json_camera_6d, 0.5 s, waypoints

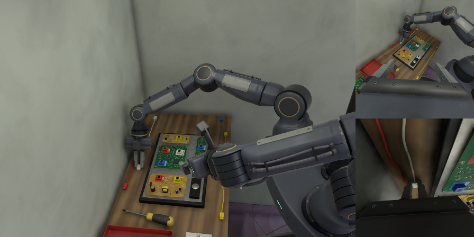R -164 196 1378, -3 98 19, 98 6 -16, 14. L 66 103 867, -19 4 98, 91 -37 19, 110. Base. Camera 1778, -5 -79 -61
{"right": {"position": [-0.164, 0.196, 1.378], "rotation": [0.173, -0.186, 0.967, 0.985, 0.058, -0.164], "gripper": 0.014}, "left": {"position": [0.066, 0.103, 0.867], "rotation": [-0.369, -0.929, -0.039, 0.910, -0.369, 0.191], "gripper": 0.110}, "base": [0.000, 0.000, 0.000]}

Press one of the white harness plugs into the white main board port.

{"right": {"position": [-0.101, 0.111, 1.339], "rotation": [-0.288, -0.311, 0.906, 0.897, 0.244, 0.369], "gripper": 0.000}, "left": {"position": [0.067, 0.103, 0.867], "rotation": [-0.369, -0.929, -0.039, 0.910, -0.369, 0.191], "gripper": 0.110}, "base": [0.000, 0.000, 0.000]}
